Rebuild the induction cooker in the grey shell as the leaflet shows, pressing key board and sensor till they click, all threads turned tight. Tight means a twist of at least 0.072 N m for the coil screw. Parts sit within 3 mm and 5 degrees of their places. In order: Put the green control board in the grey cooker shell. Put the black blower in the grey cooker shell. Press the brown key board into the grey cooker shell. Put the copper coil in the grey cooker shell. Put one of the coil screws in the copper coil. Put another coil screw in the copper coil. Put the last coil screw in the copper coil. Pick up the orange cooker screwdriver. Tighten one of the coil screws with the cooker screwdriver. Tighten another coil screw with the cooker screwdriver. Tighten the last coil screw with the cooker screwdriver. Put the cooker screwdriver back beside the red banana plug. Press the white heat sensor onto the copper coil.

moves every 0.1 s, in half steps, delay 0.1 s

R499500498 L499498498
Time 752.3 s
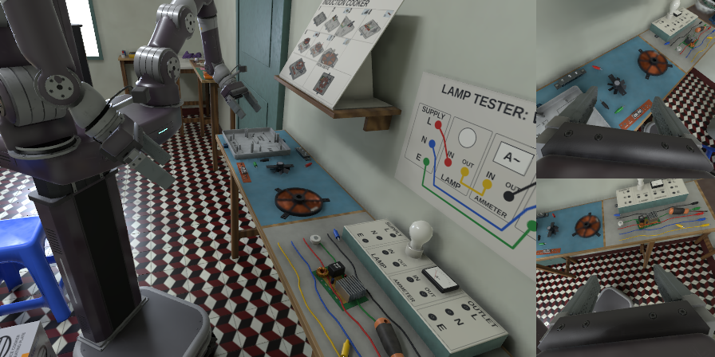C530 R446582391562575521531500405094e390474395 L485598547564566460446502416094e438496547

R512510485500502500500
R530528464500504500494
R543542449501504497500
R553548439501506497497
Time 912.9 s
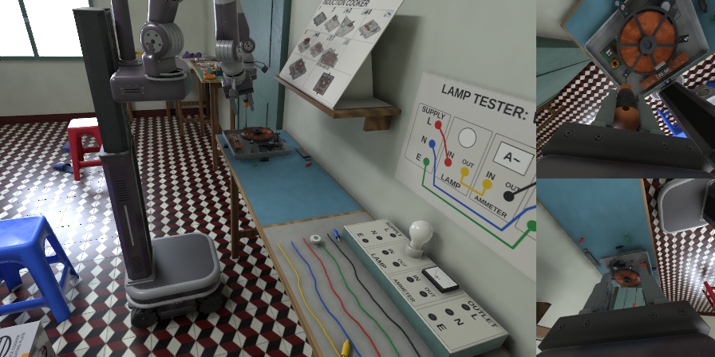C530 R478589524519590540404525490048e455469504 L476603622500600501439501421033e443486615

L498504501498616501500
L497504499500616500500
L497504499500618500500
L496504499500616500500
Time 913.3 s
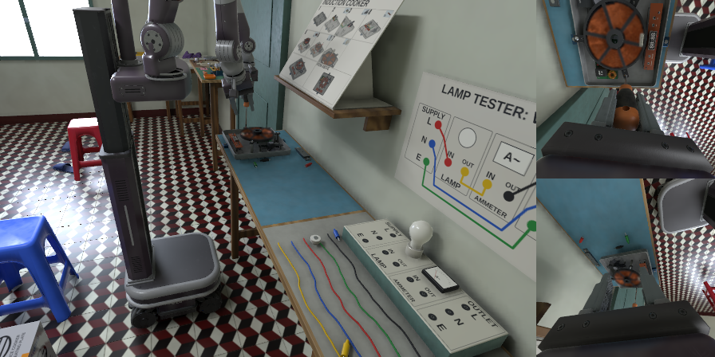C530 R478589524519590540404524490048e455469504 L476604622500600501400500497033e443486615

L496504499498616501500
L496504499498616501500
L496504499499616503500
L496504499501616502500
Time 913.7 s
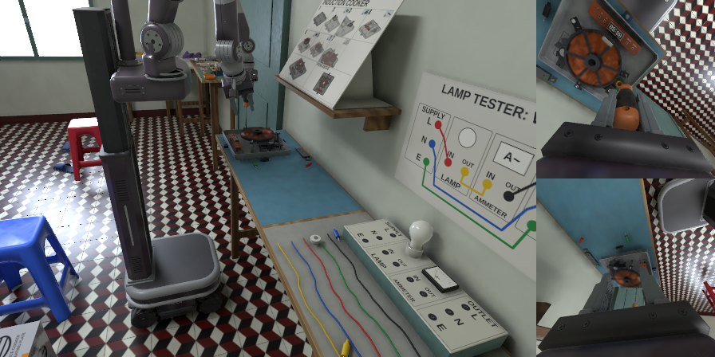C530 R478589524519590540404525490048e455469504 L476604622501600500434500575033e443485615

L496504499500616500500
L496504501500618500500
L496504501501618502500
L496504501501616502500
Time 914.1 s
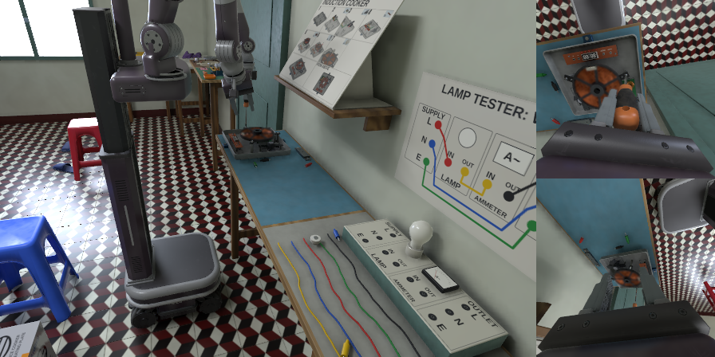C530 R478589524519590540404525490048e455469504 L476604621501600500516500599033e443485615

L496504501501614502500
L496504501500616500500
L496504501500616500500
L496504501500616500500
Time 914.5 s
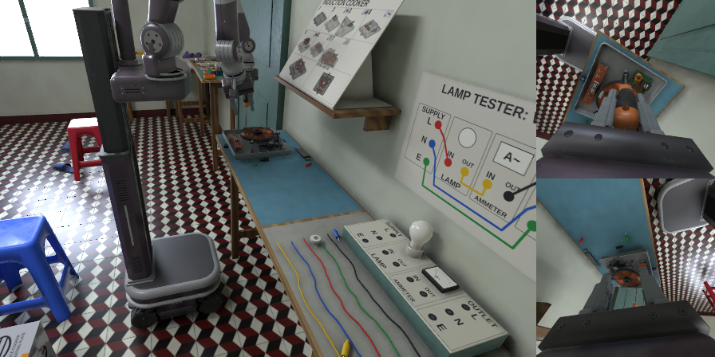C530 R478589524519590540404524490048e455469504 L476604621500600500586500551033e443486615

L496504501500616500500
L496504501500608500500
L498504501502568499500
L498504501502524499500
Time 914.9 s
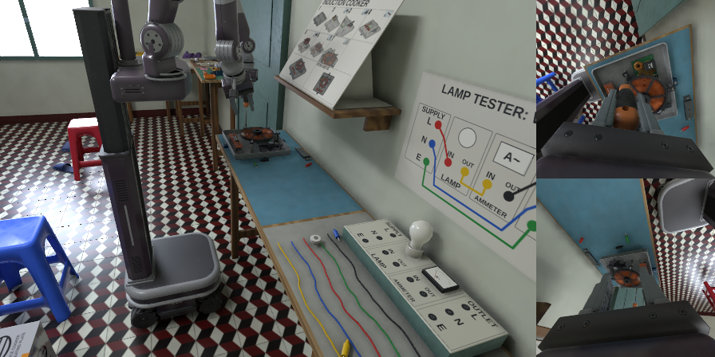C530 R478589524519590540404525490048e455469504 L476604622500600500595500469033e443486615

hold
hold
L497494503
L496488501500494500500
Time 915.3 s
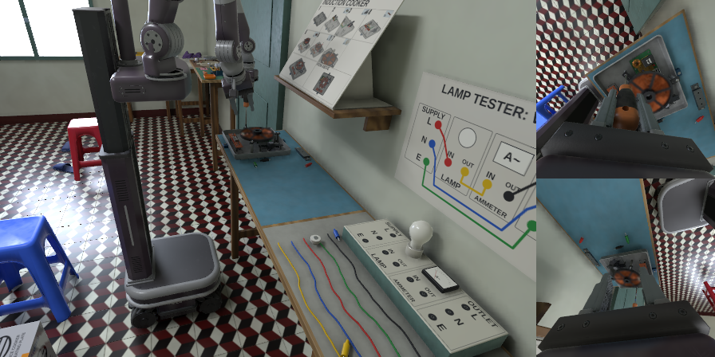C530 R478589524519590540404525490048e455469504 L476604621500600500591500459033e443486615

L498488501500452500500
L497492499502408499500
L497496499502390499500
L498498501500386500500
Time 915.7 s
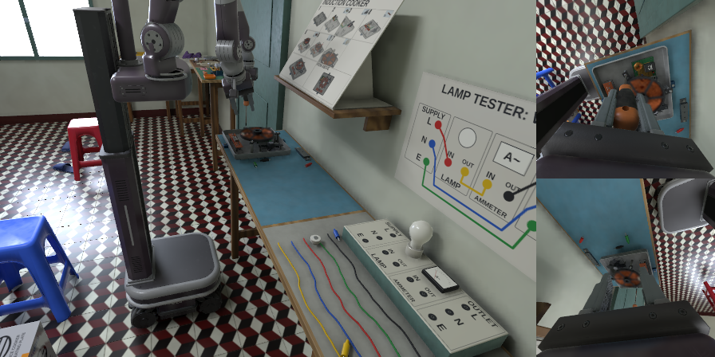C530 R478589524519590540404524490048e455469504 L476602622500600501600500494033e442484615

L498498501500386500500
L498498501500386500500
L498498501499386498500
L497498499499386498500
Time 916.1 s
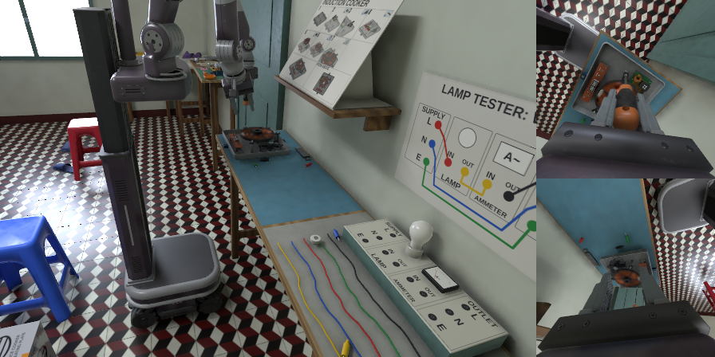C530 R478589524519590540404524490048e455469504 L476602622500600500568500573033e442484615

L497498499500386500500
L498498501500386500500
L498498501500386500500
L498498501500384500500
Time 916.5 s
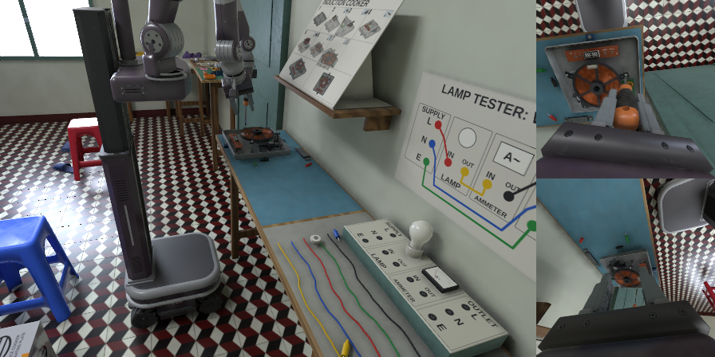C530 R478589524519590540404525490048e455469504 L476602622500600500488500599033e442484615

L498498501502386499500
L498498501502386499500
L497498499499386498500
L497498499499386498500
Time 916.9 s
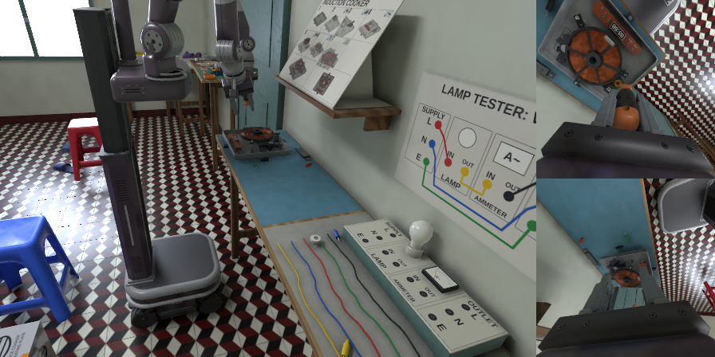C530 R478589524519590540404524490048e455469504 L476602622500600501416499554033e442484614

L498498501500386500500
L498498501500386500500
L498498501502386499500
L498498501502384499500
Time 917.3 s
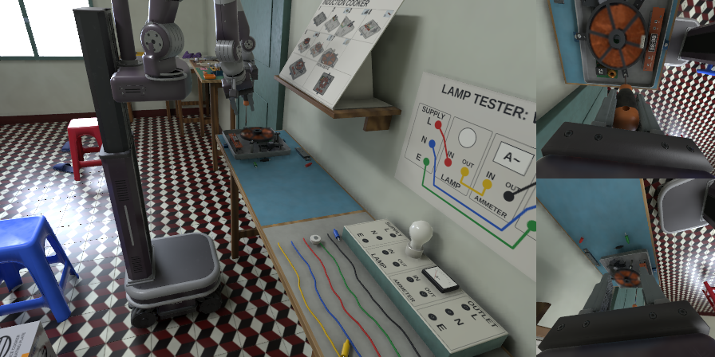C530 R478589524519590540404524490048e455469504 L476602622500600500405500470033e442484615

L498498501501386497500
L496500501499394498500
L496508501500436500500
L498514501500486500500
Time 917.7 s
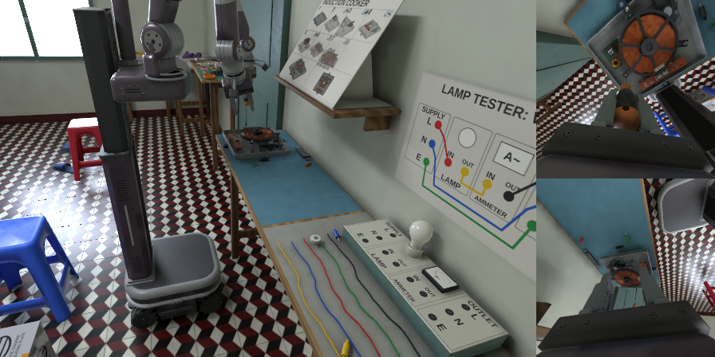C530 R478589524519590540404524490048e455469504 L476602622500600500461500408033e442484615

L500510500500546500500
L498502501500592500500
L497502499500612500500
L497502499500616500500
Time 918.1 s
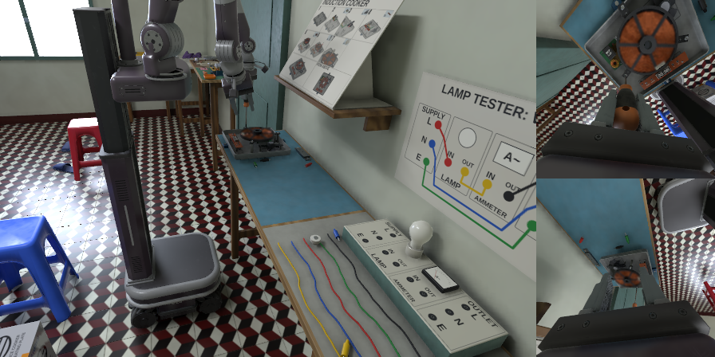C530 R478589524519590540404525490048e455469504 L476604622500600500438500421033e443486615

L498502501498616501500
L498502501498616501500
L496502499500616500500
L496502499500616500500
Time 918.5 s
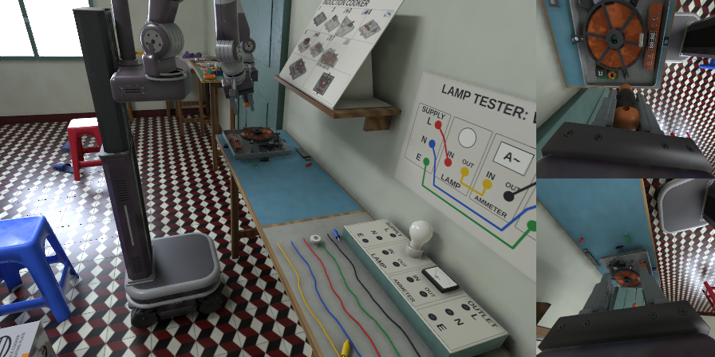C530 R478589524519590540404524490048e455469504 L476604622500600500400500497033e443486615

L497504499500616500500
L497504499500616500500
L496504501498616501500
L496502501498616501500
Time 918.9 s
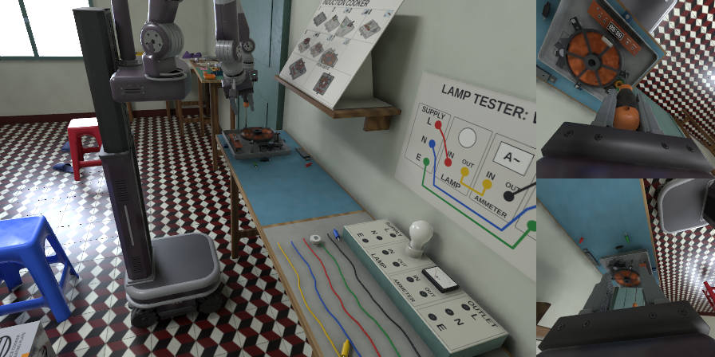C530 R478589524519590540404525490048e455469504 L476604621500600501434500575033e443486615

L496502499500616500500
L497504499503616501500
L496502499501616502500
L496502501500616500500
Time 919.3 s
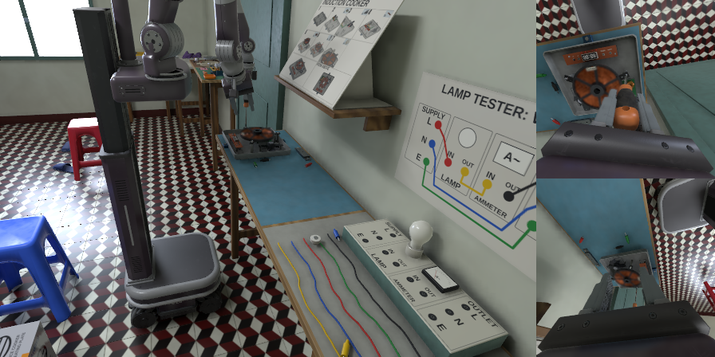C530 R478589524519590540404524490048e455469504 L476604621500600500515500599033e443486615

L496502501500616500500
L496502501500616500500
L496502501500614500500
L496502501500616500500
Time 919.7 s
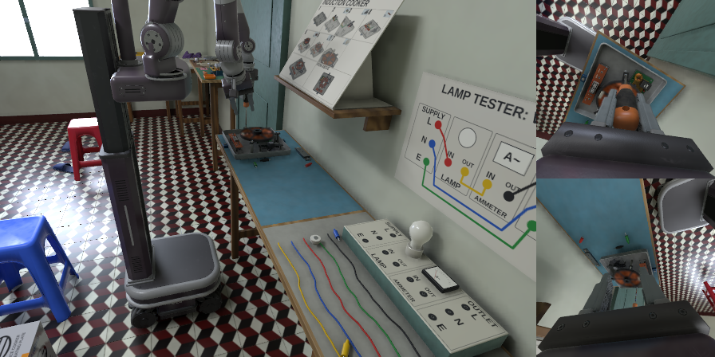C530 R478589524519590540404524490048e455469504 L476604622500600500586500551033e443486615

L496502501502616499500
L498502501502610499500
L498502501500568500500
L498502501500524500500
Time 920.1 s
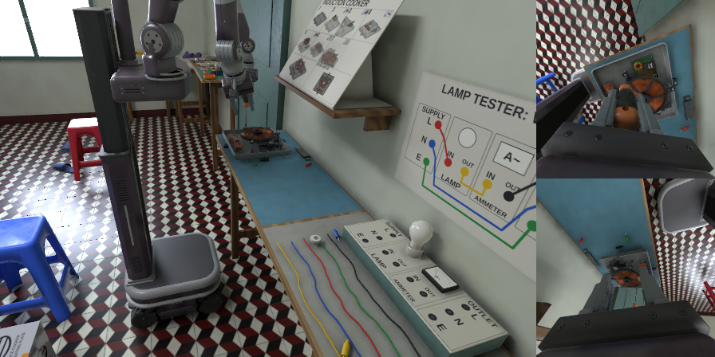C530 R478589524519590540404525490048e455469504 L476604622500600500595500468033e443486615

hold
hold
L496494501
L496488501502492499500
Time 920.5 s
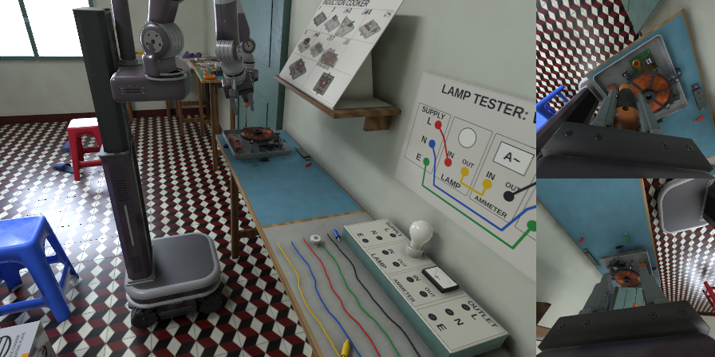C530 R478589524519590540404524490048e455469504 L476604622500600500591500459033e443486615

L498488501502452499500
L497492499500408500500
L497496499500390500500
L498498501500386500500
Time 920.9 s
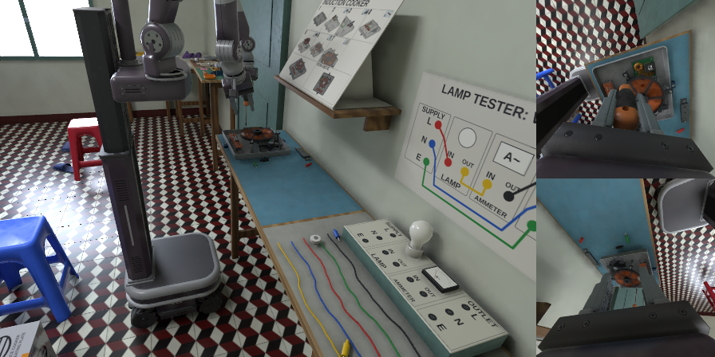C530 R478589524519590540404524490048e455469504 L476602622500600501600500494033e442484614

L498498501500386500500
L498498501500386500500
L497498499502386499500
L497498499502386499500
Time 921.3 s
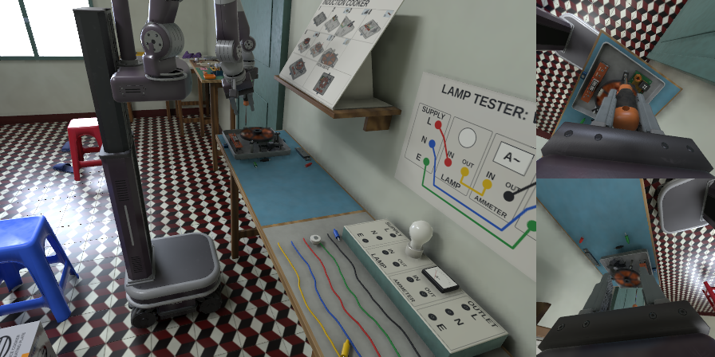C530 R478589524519590540404524490048e455469504 L476602622500600500568500573033e442484615

L497498499499386498500
L498498501499386498500
L498498501500386500500
L498498501500386500500
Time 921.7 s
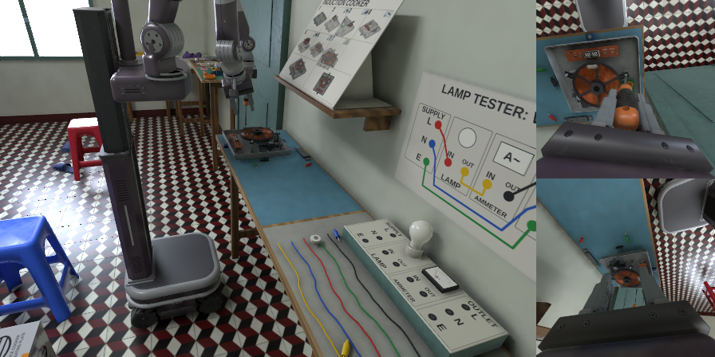C530 R478589524519590540404524490048e455469504 L476602621500600500487500599033e442484615

L498498501502386499500
L498498501502386499500
L498498501499386498500
L498498501499384498500
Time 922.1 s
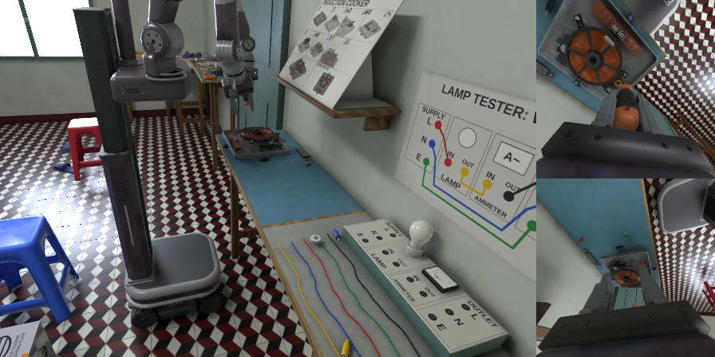C530 R478589524519590540404524490048e455469504 L476602622500600501416499554033e442485614

L496498501500386500500
L498498501502386499500
L498498501502386499500
L497498499499388498500
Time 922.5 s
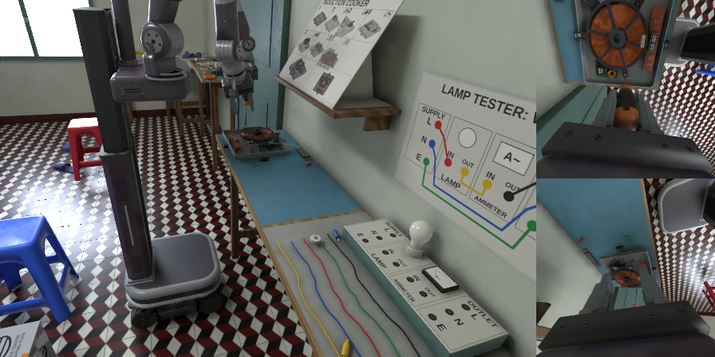C530 R478589524519590540404524490048e455469504 L476602622500600500405500468033e442485615

L497498499499386498500
L498500501502392499500
L498508501502434499500
L498514501500486500500
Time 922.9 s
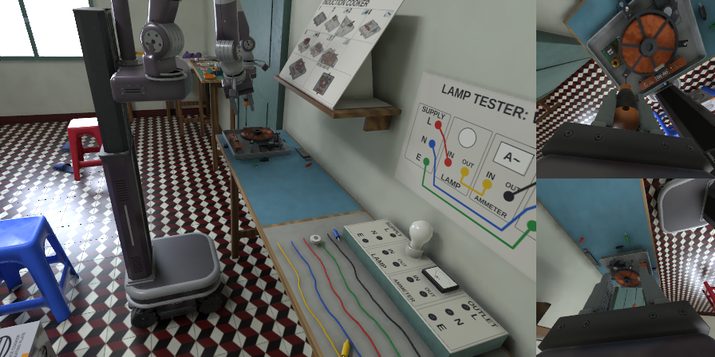C530 R478589524519590540404525490048e455469504 L476602622500600500461500408033e442485615

L498510501500546500500
L498502501500592500500
L498504501500612500500
L498504501500616500500
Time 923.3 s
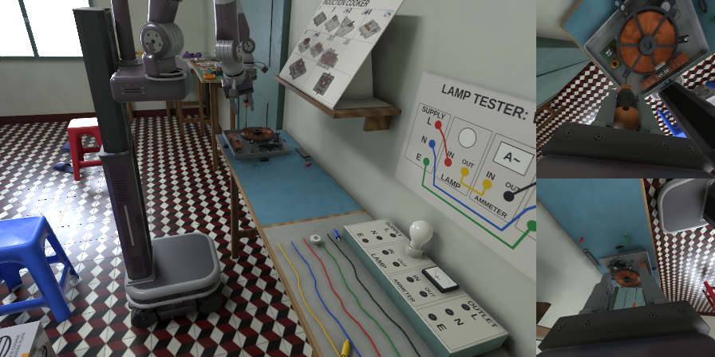C530 R478589524519590540404525490048e455469504 L476604622500600501439500421033e443486615

L496504501500616500500
L498504501500616500500
L498504501500616500500
L498504501500616500500
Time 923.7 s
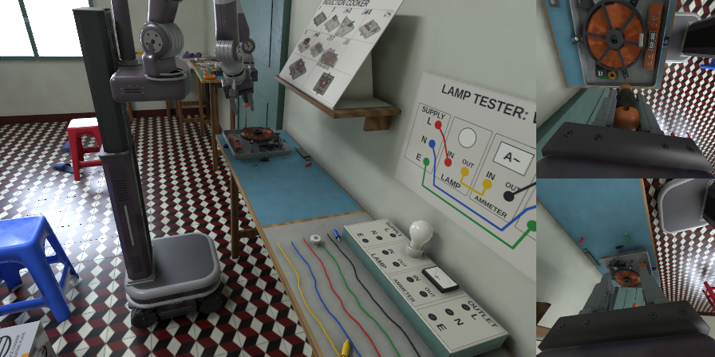C530 R478589524519590540404525490048e455469504 L476604622500600501400500497033e443486615

L496504501500616500500
L496504501500616500500
L498504501500616500500
L497504499501618502500
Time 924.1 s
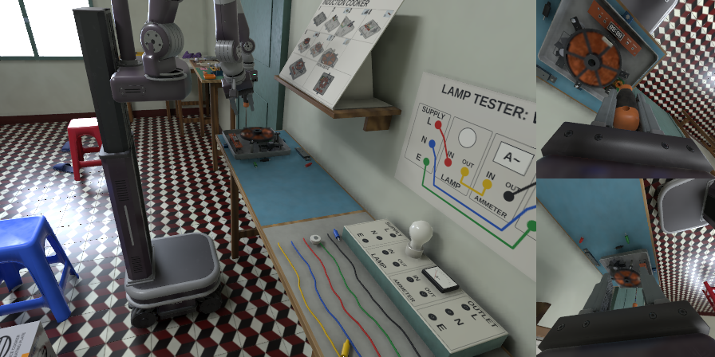C530 R478589524519590540404525490048e455469504 L476604622500600500433500575033e443486615

L496504499500616500500
L496504501500616500500
L496504501500616500500
L496504501500616500500
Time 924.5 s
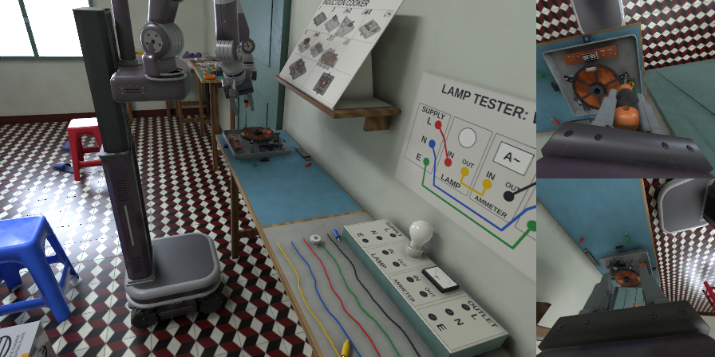C530 R478589524519590540404525490048e455469504 L476604621500600500516500599033e443486615

L496504501500616500500
L498504501501616502500
L498504501501616502500
L496502501500616500500
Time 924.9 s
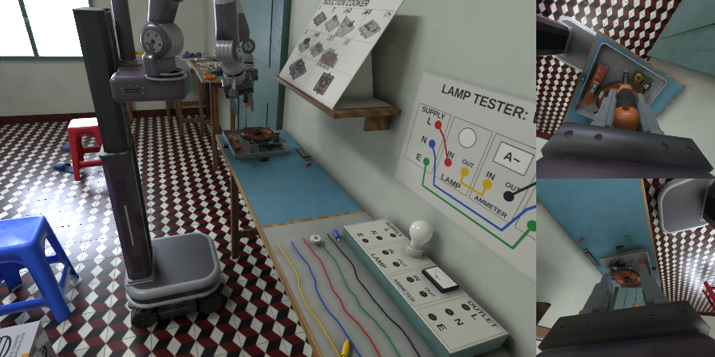C530 R478589524519590540404525490048e455469504 L476604622500600500586500551033e443486615

L496502501499616498500
L496504501500608500500
L496502501502568499500
L496502501502524499500
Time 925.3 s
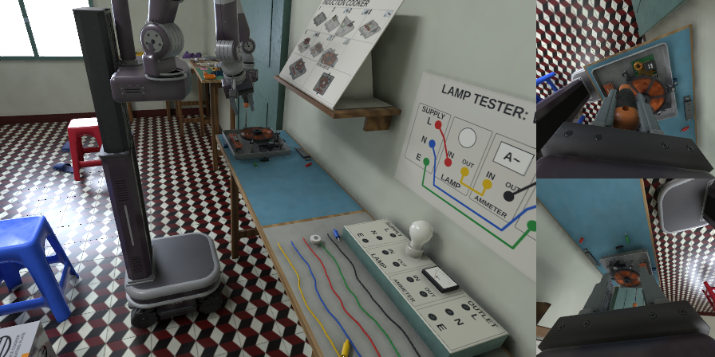C530 R478589524519590540404525490048e455469504 L476604622500600500595500469033e443486615

hold
L498502501500502500500
hold
hold
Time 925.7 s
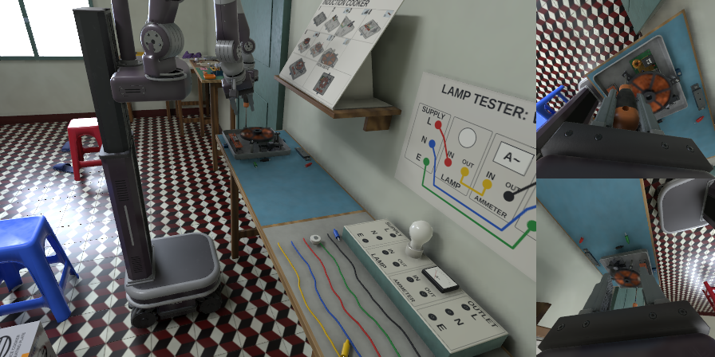C530 R478589524519590540404524490048e455469504 L476604622500600500591500459033e443486615

L496494501
L496488501500494500500
L498488501500452500500
L497492499502408499500
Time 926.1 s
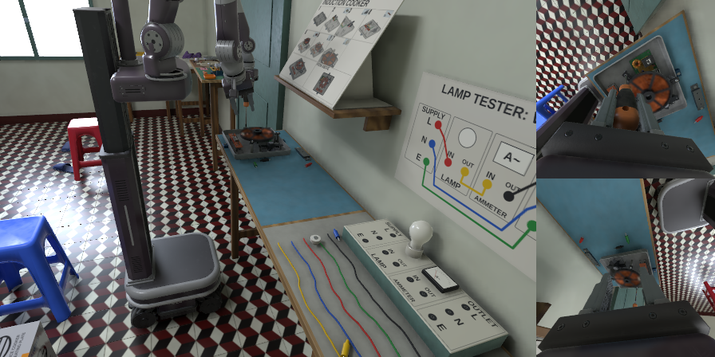C530 R478589524519590540404524490048e455469504 L476603622500600500592500461033e442485615

L497496499502390499500
L497498499500386500500
L498498501500384500500
L498498501500386500500
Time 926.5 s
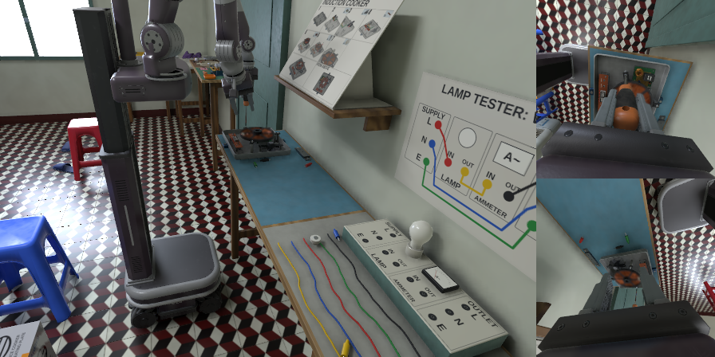C530 R478589524519590540404525490048e455469504 L476602621500600501593500537033e442484614

L498498501499386498500
L498498501501388497500
L497498499500388500500
L497498499500386500500
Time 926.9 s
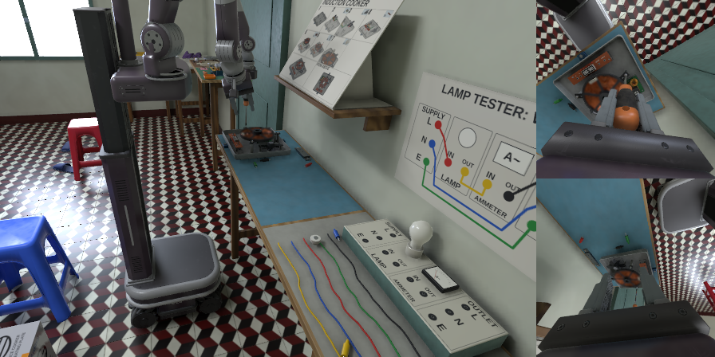C530 R478589524519590540404524490048e455469504 L476602622500600501531499595033e442484615

L498498501500384500500
L498498501500386500500
L498498501500386500500
L498498501501386497500
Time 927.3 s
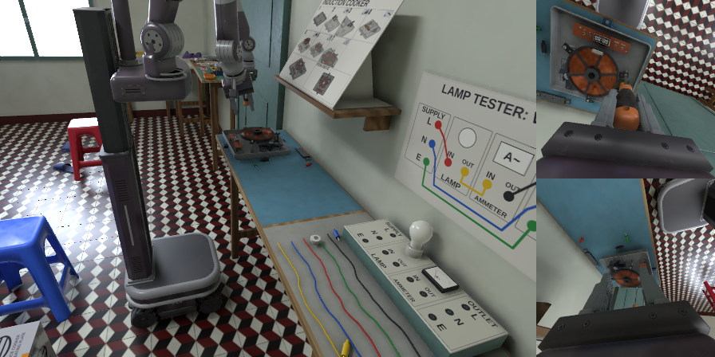C530 R478589524519590540404524490048e455469504 L476602622500600500446500584033e442485615

L498500501501386497500
L497498499500386500500
L498498501500384500500
L498498501500386500500
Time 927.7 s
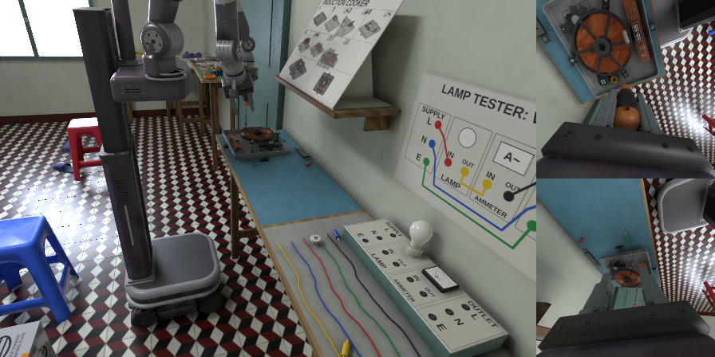C530 R478589524519590540404524490048e455469504 L476602622500600500401500513033e442485615

L498498501501386497500
L498498501502386499500
L496498501500386500500
L498500501499394498500
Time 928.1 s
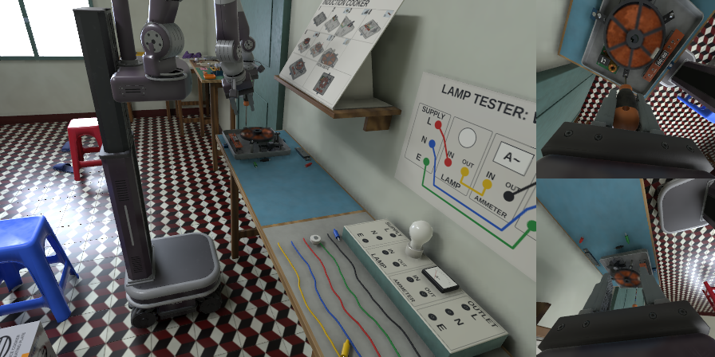C530 R478589524519590540404524490048e455469504 L476602622500600500427500431033e442485615

L497506499502436499500
L497512499502486499500
L498510501500544500500
L498504501498592501500
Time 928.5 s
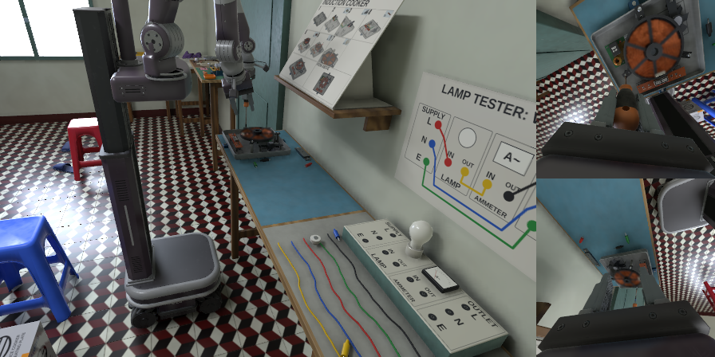C530 R478589524519590540404524490048e455469504 L476604622500600501468501405033e443486615

L498502501500612500500
L498502501500616500500
L498502501500616500500
L496502501500614500500
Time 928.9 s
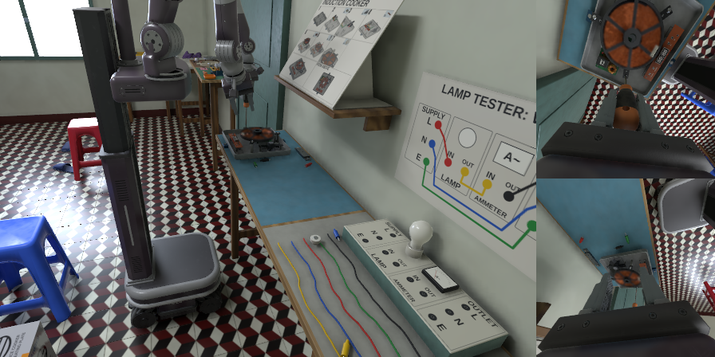C530 R478589524519590540404524490048e455469504 L476604622500600501411500455033e443486615

L496502501500616500500
L498502501500616500500
L498502501501618502500
L497502499501616502500
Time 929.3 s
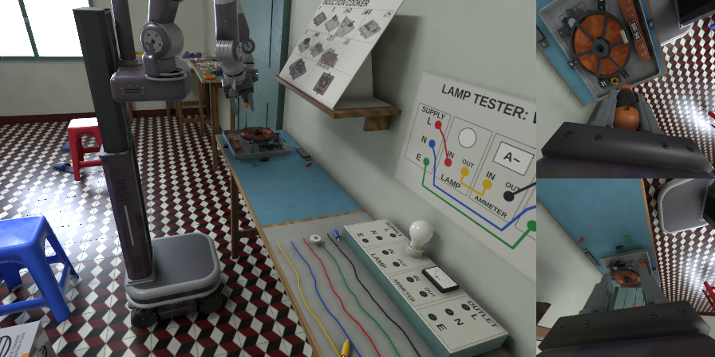C530 R478589524519590540404524490048e455469504 L476604622500600500408500540033e443486615

L496502499500616500500
L496502501500616500500
L496502501500616500500
L496502501500616500500
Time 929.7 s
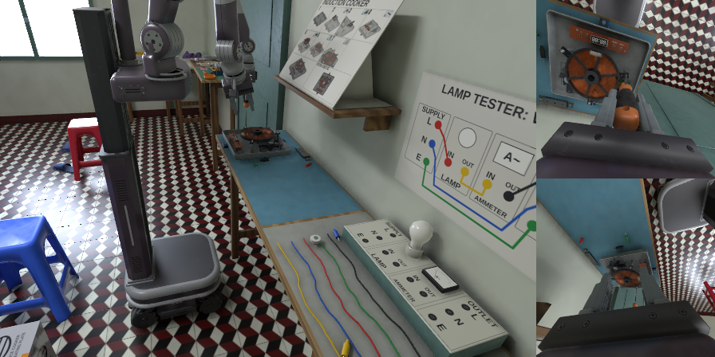C530 R478589524519590540404525490048e455469504 L476604621500600500472500596033e443486615

L496502501500616500500
L498502501501616502500
L498502501501616502500
L496502501500618500500
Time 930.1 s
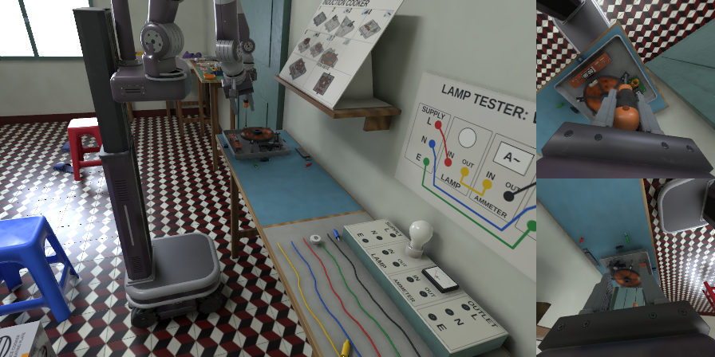C530 R478589524519590540404524490048e455469504 L476604622500600500556500583033e443486615

L496502501499616498500
L496502501500616500500
L496502501500616500500
L496502501500608500500
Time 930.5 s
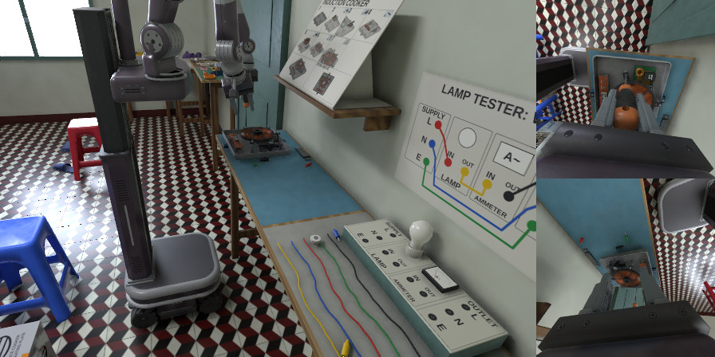C530 R478589524519590540404525490048e455469504 L476604622500600500600500510033e443486615

L498502501502568499500
L497502499502524499500
hold
hold
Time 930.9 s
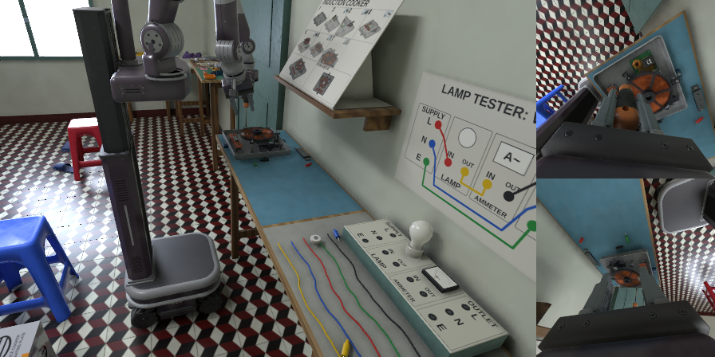C530 R478589524519590540404524490048e455469504 L476604621500600501592500460033e443486615

L497494503
L496488501500494500500
L498486501500452500500
L497492499502408499500
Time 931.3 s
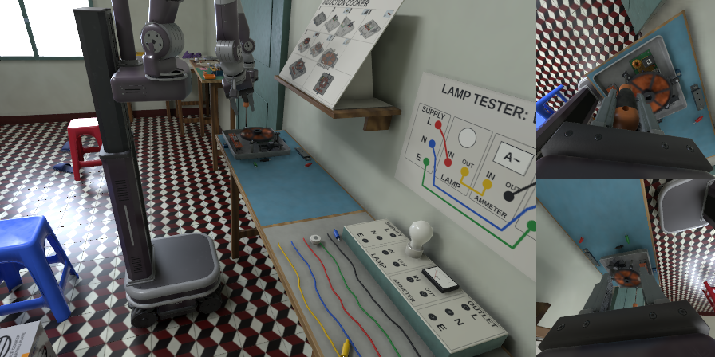C530 R478589524519590540404524490048e455469504 L476603622500600500592500461033e443485615

L497496499500390500500
L497498499500386500500
L498498501500386500500
L498498501500388500500
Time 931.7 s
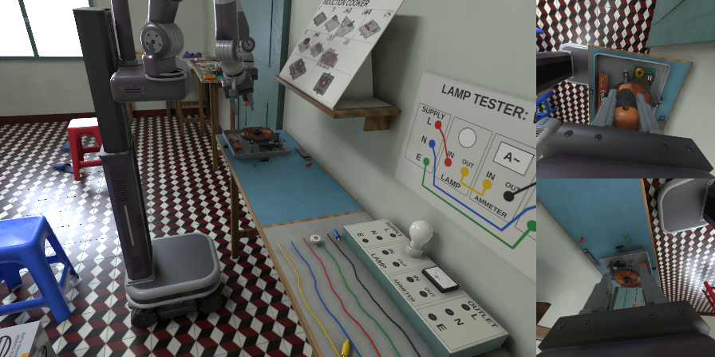C530 R478589524519590540404525490048e455469504 L476602621500600500593500538033e442485615

L498498501500386500500
L498498501502384499500
L497498499502386499500
L497498499499386498500
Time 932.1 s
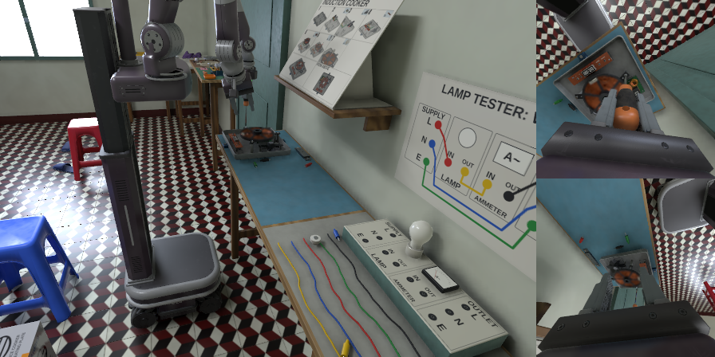C530 R478589524519590540404524490048e455469504 L476602622500600501531500595033e442485615

L498498501499386498500
L498498501500386500500
L498498501500386500500
L498498501500386500500
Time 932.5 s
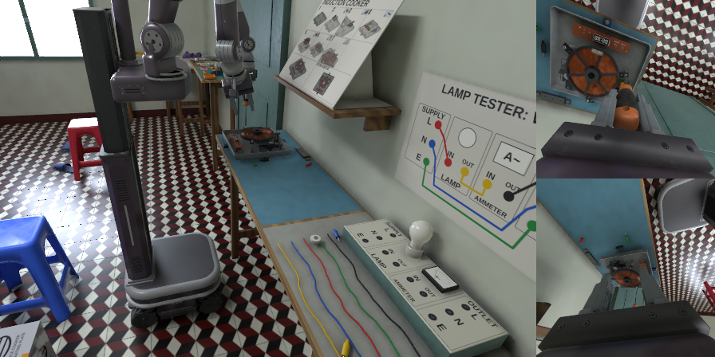C530 R478589524519590540404524490048e455469504 L476602622500600500446500584033e442485615

L498498501502386499500
L498498501502386499500
L497498499501386497500
L498498501499386498500
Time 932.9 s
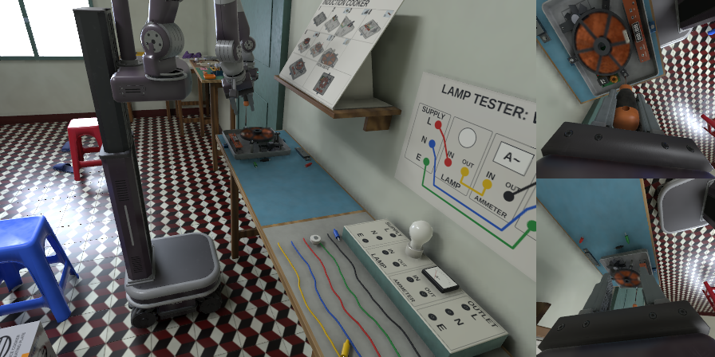C530 R478589524519590540404524490048e455469504 L476602622500600501401499512033e442485615

L498498501499386498500
L498498501502386499500
L498498501502388499500
L498500501500394500500
